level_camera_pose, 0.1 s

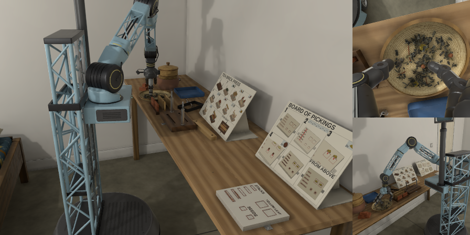R -176 674 2157, -2 100 7, -6 -7 100, 70, tips 0 -48 175, 30 124 157, 0 46 177, -30 125 157. Base. Camera 1520, 0 38 93, 100 -1 0
R456668789498600507494493600070t500500500i500500500m500500500r500500500 B500500500

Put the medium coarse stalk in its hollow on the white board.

R456670789498600507494493600055t500508487i500499501m500492487
